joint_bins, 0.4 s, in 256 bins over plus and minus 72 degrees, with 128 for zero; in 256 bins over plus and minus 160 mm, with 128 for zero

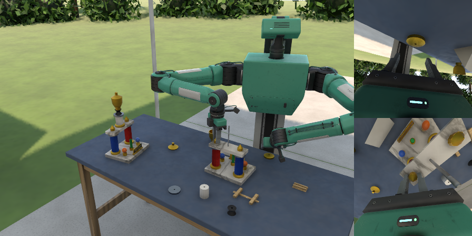R joints 92 54 -91 122 -89 89 -58, 484 -226 174, 0 0 -100, 81 58 0, 24. L joints 87 25 -115 115 128 -61 85, 288 20 62, -72 -19 -67, 25 -97 0, 72. Torso joints 536. Base. Camera 1739 16 869, -86 -30 -42, -32 95 -3

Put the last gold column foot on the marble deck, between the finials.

129 128 128 128 129 128 207 41 128 128 128 128 128 128 128 166 126 128 128 128
